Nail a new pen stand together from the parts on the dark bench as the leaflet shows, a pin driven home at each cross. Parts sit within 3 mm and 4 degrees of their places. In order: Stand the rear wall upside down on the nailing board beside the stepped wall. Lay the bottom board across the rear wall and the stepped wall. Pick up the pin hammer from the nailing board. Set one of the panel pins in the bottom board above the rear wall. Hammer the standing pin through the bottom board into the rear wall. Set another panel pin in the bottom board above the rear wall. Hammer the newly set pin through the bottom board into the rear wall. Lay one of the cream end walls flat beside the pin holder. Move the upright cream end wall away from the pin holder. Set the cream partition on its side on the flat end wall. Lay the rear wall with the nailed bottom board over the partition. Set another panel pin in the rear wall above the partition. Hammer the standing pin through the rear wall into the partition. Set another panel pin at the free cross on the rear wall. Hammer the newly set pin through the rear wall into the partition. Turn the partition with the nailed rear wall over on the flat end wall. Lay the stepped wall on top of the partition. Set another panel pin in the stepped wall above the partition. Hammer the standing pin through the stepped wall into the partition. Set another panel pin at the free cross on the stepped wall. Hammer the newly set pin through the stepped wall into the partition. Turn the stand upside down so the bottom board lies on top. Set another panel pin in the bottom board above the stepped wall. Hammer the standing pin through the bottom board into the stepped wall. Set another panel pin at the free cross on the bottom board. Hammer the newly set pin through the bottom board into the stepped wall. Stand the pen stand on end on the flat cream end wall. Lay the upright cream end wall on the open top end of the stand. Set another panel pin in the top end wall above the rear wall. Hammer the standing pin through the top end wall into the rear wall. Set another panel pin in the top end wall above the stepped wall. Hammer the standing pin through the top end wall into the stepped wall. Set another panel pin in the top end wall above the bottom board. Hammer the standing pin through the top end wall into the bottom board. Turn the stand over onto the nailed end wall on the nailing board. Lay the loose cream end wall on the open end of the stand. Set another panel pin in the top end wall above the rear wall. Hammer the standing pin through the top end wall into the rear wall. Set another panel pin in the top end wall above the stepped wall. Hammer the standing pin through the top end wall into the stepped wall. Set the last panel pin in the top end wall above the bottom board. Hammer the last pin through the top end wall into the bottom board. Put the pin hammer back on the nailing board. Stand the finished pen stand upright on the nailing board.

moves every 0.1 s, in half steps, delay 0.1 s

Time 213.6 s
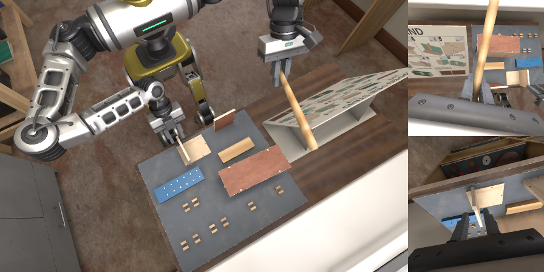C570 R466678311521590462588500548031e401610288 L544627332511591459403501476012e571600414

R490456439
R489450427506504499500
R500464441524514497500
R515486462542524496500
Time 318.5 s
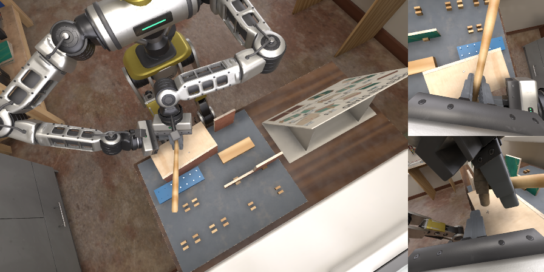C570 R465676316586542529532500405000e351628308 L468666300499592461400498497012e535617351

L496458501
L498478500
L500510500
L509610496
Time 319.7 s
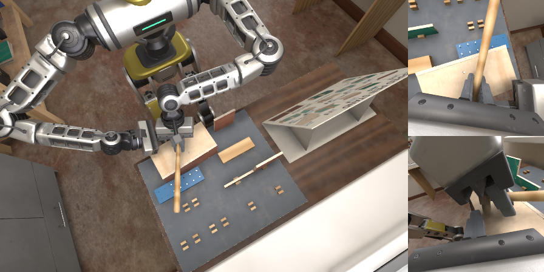C570 R466676316586542529532500405000e351628308 L468674300500592460400498497012e535621351

R500498502 L498464502
R500502502500500502500 L498442502
R500508500 L498432502
R500510500 L498440502
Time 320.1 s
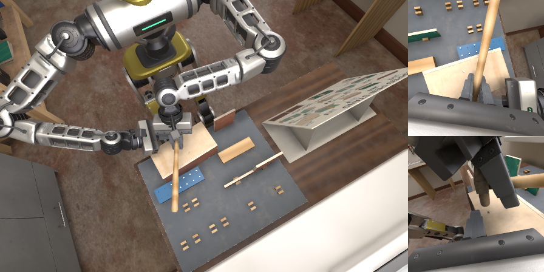C570 R466676316586542529532500405000e351628308 L468666300499592460400498497012e535618351

L498458502
L500478500
L502510498
L509610494
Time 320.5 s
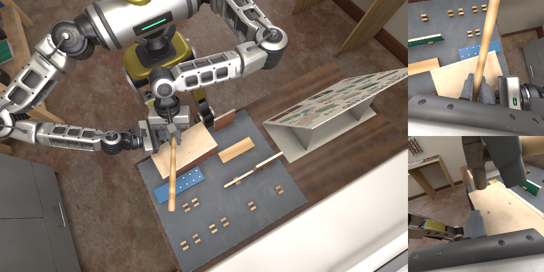C570 R466676316586542529532500405000e351628308 L468658301499592460400498497012e535613350

L513678495
L504544501
R500500498500500500500 L500502498498500500500
hold
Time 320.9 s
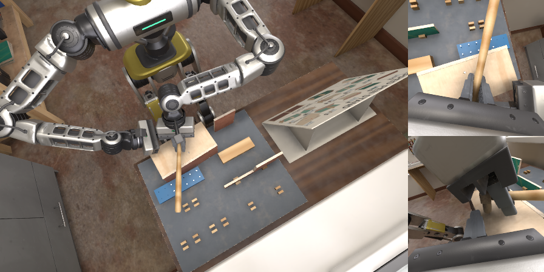C570 R466676316586541529532500405000e351628308 L469674300500592460400498497012e535621351

L498502498
hold
hold
R500500500 L498484500
R500498498498500502500 L496464501
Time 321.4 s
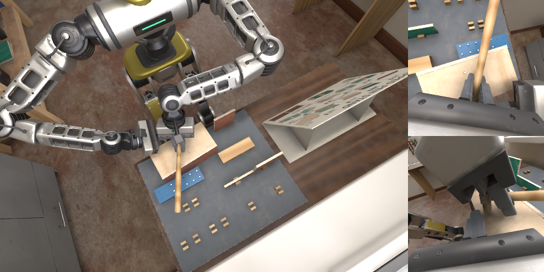C570 R466676316586541529532500405000e351628308 L469674300499592460400498497012e535622351

R500502498 L496442501
R500508498 L495432503
R500508500 L495440503
L496458501
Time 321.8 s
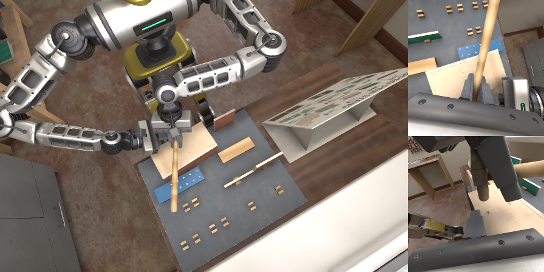C570 R466676316586542529532499405000e351628308 L468662300499591460400497497012e535616351

R500508500 L500478500500500498500
L502510500
L509610496
L513678495
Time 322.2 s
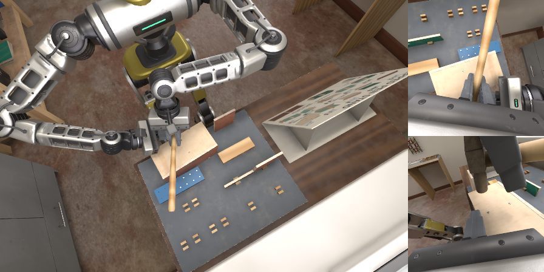C570 R466676316586542529532499405000e351628308 L468662300500591459400498497012e534614350

L504544499
R500500498500500500500 L500502498498500500500
hold
hold
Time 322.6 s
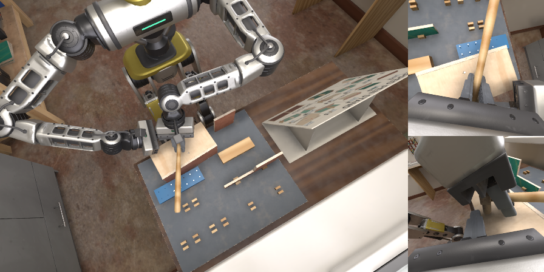C570 R466676316586542529532499405000e351628308 L469674300499591460400498497012e535622351

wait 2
L497498496
L497498496500500498500
L497504496
L500510498
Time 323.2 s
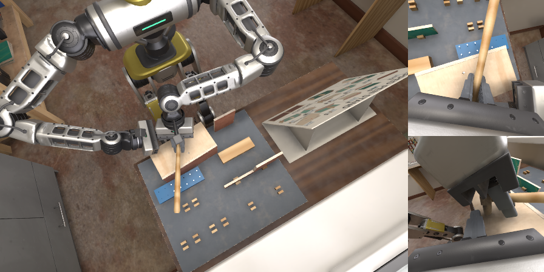C570 R466676316586542529532499405000e351628308 L468674299500591460400498497012e534622351

hold
L502510500498500500500
hold
hold
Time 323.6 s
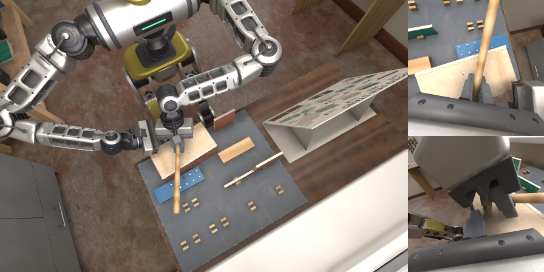C570 R466676316586542529532499405000e351628308 L468675299500592460400499497012e534622351

hold
L503502493
L506494489
R500502500 L511494482
L512496479
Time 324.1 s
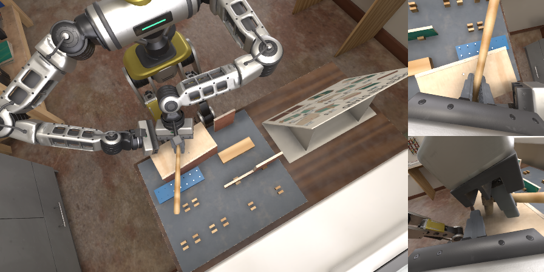C570 R466676316586542529532499405000e351628308 L469674298500591459400499497012e534622351

L507500486
hold
L500506500
L500512500
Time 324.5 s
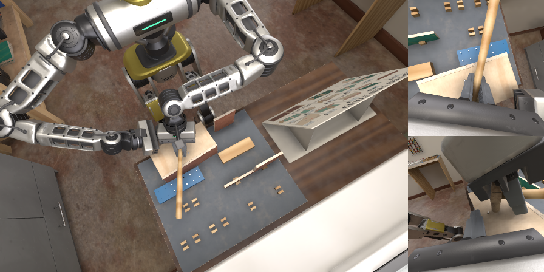C570 R466676316586542529532499405000e351628308 L470674295500591459400498497012e535622351

L500516500
L500512500
L500510500
hold
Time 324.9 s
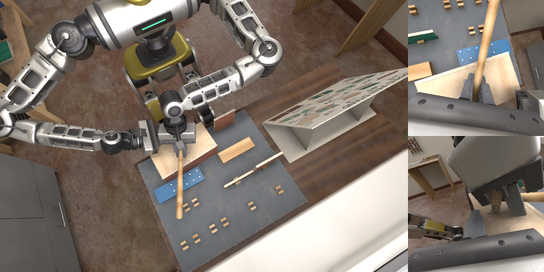C570 R466676316586542529532499405000e351628308 L470676295500591459400499497012e534622351

L500510500
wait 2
R500498498 L497492505
R500496498500500502500 L494470511
R498502498 L491438516
R498508500 L490424520
